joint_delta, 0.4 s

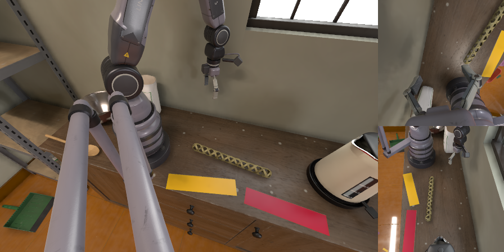R joints -3 23 137 0 20 11, 294 17 207, 0 0 -100, -14 -99 0, 85. Camera 12 -427 566, 27 62 -73, 92 -40 0

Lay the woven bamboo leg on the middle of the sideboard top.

R660574505505416491493
